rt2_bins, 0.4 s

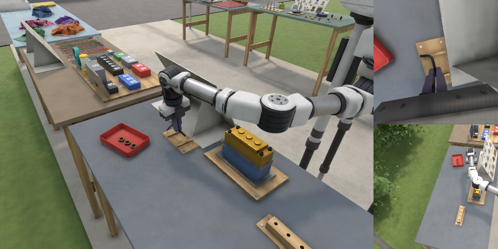R 683 -446 60, -11 0 -99, -99 -1 11, 5. Base. Camera 1115 219 639, -48 -66 -58, -81 58 0

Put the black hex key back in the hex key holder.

0 127 127 119 128 131 126 255 128 128 128
